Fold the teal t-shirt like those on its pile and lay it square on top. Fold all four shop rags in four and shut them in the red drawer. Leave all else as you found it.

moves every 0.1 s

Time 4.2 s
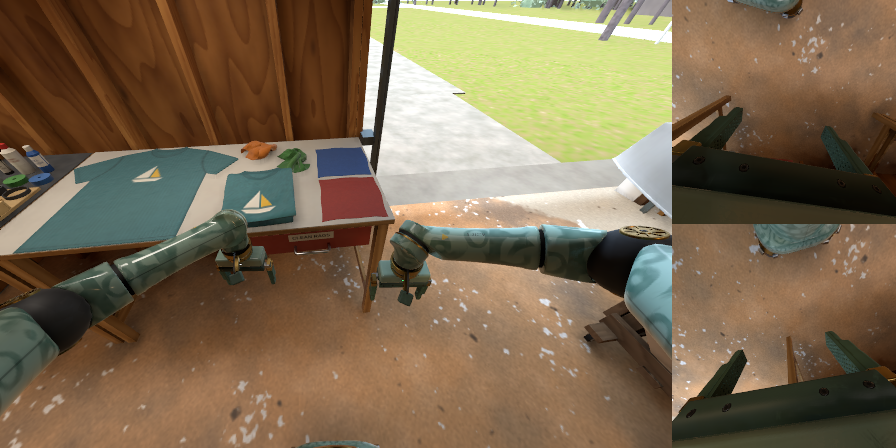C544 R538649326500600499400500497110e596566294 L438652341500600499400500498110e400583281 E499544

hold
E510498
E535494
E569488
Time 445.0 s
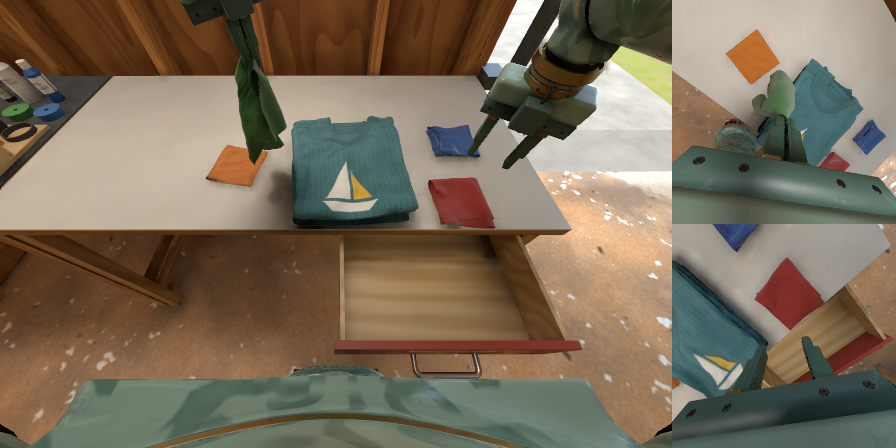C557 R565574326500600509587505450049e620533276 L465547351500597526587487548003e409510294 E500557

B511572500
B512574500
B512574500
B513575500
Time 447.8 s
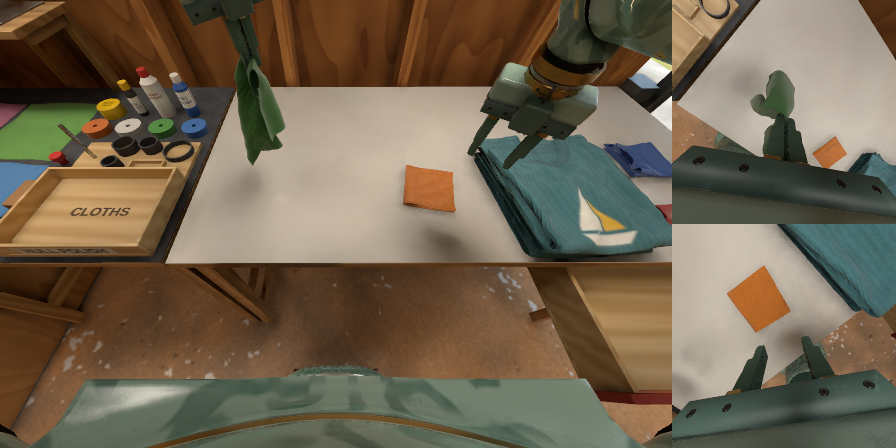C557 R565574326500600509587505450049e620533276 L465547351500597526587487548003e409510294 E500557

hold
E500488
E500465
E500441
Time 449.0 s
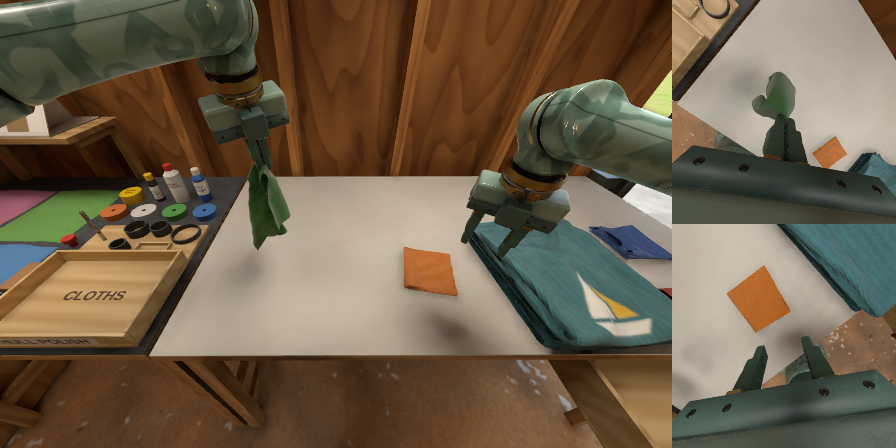C540 R565581323500600509587505450049e620540273 L465554348500597526587487548003e409517291 E500540

hold
hold
hold
hold
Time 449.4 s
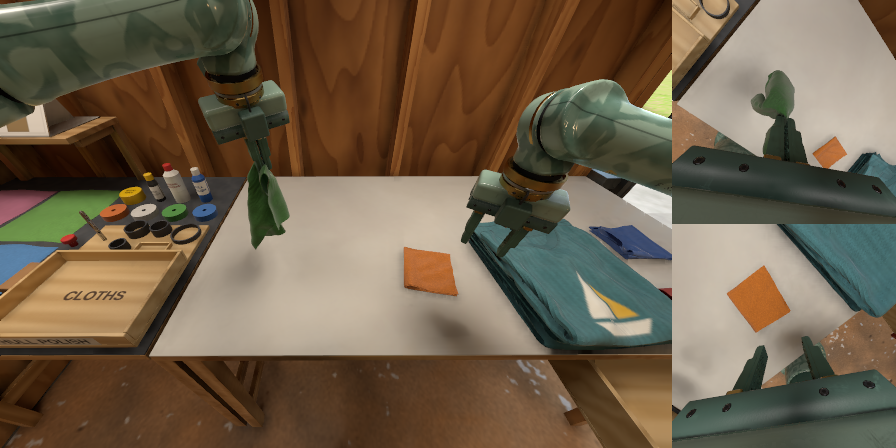C540 R565581323500600509587505450049e620540273 L465554348500597526587487548003e409517291 E500540

hold
hold
hold
hold
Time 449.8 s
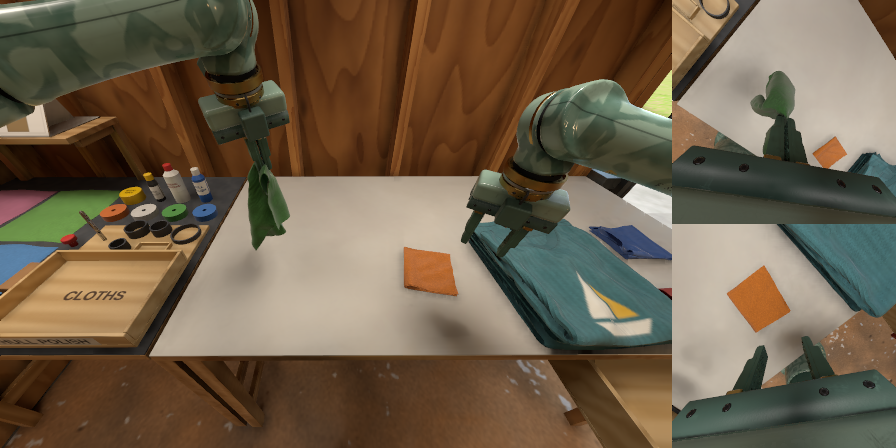C540 R565581323500600509587505450049e620540273 L465554348500597526587487548003e409517291 E500540

hold
hold
hold
hold
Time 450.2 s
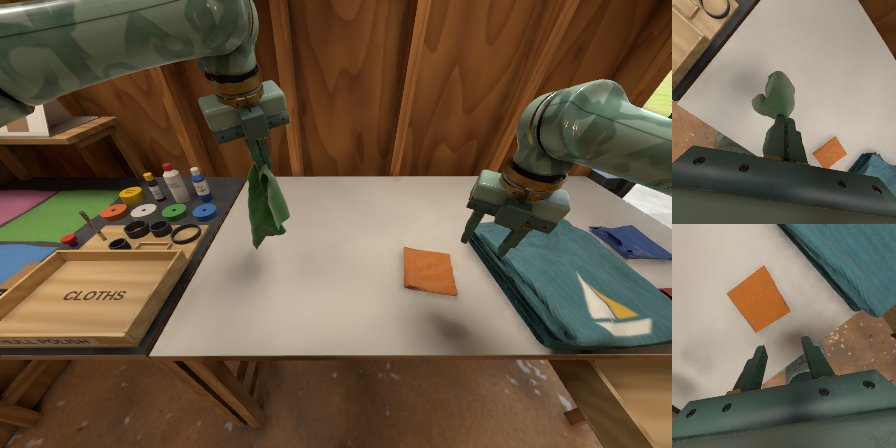C540 R565581323500600509587505450049e620540273 L465554348500597526587487548003e409517291 E500540

hold
hold
hold
hold
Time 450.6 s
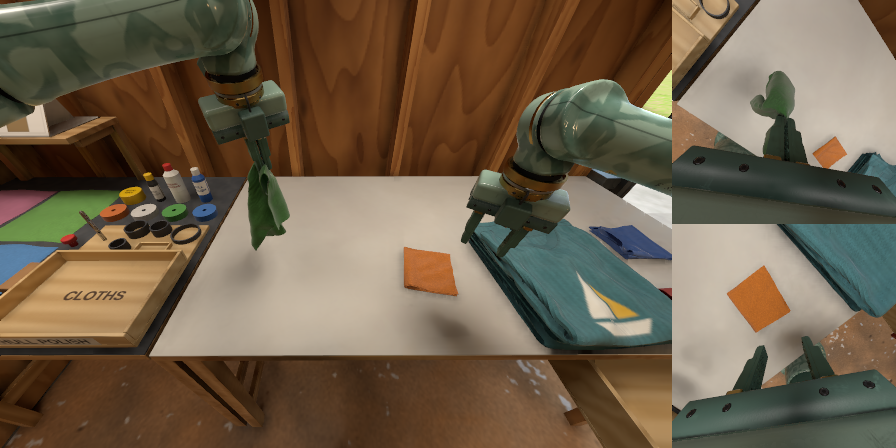C540 R565581323500600509587505450049e620540273 L465554348500597526587487548003e409517291 E500540

hold
hold
hold
hold
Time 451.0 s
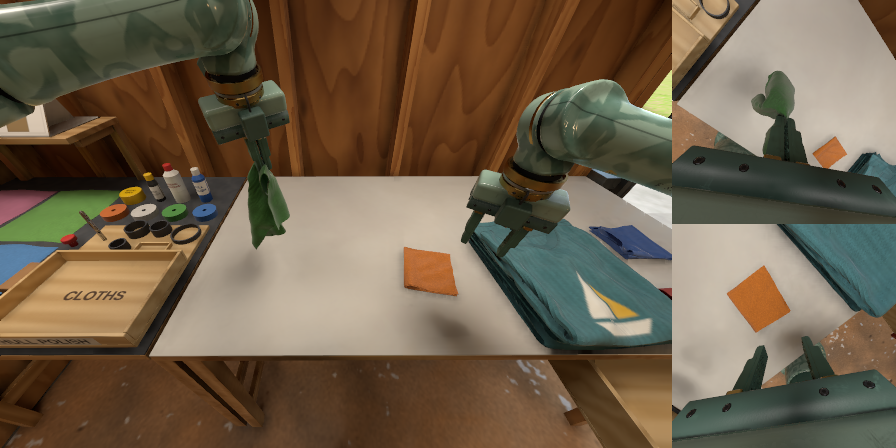C540 R565581323500600509587505450049e620540273 L465554348500597526587487548003e409517291 E500540

hold
hold
R495498500502506503500 L502499501
R489496501504512505500 L504499502500499500500
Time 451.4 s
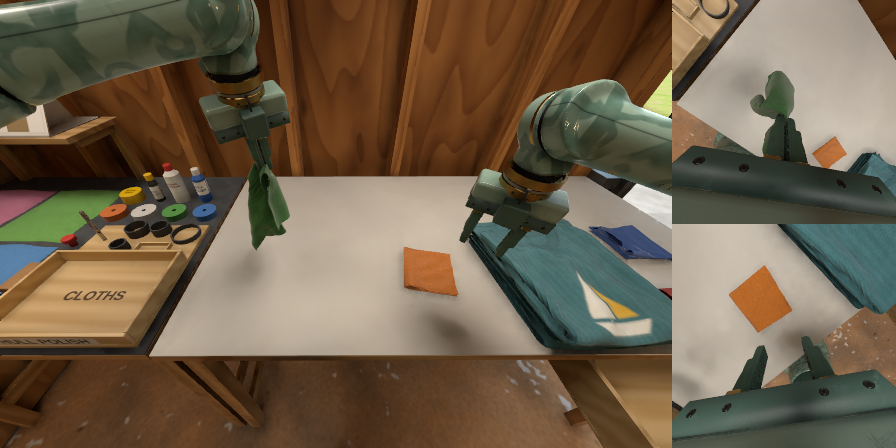C540 R564581323498599511584508446049e620540273 L466553349500597526587487548003e410516291 E500540

R487495501505516506500 L506499503500498500500
R487495501505516506497 L505499503
R487496501505516507500 L505498503500499500500
R486496501505515507500 L505498503500499500500
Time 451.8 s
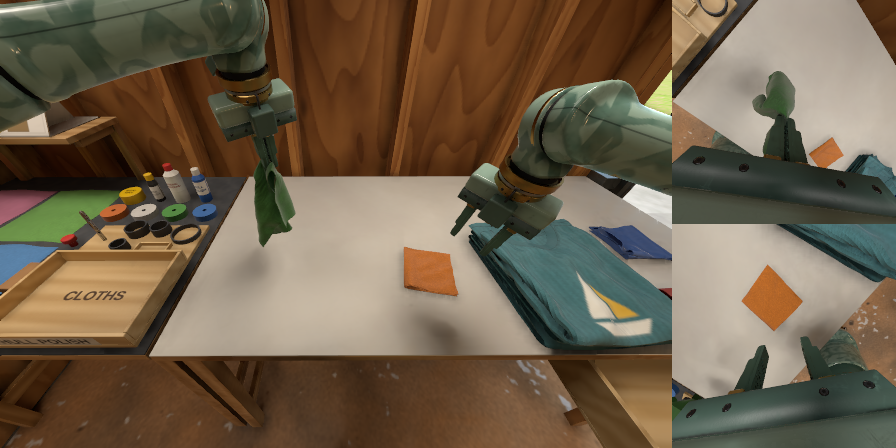C540 R558579324492598519568519429046e620540273 L468553350499597526586488550003e413516292 E500540

R487495501505515506500 L505499504501498500500
R487495502505515506500 L505499504
R487495502505516507500 L505499503500499500500
R487495501505516507497 L506498503500499500500
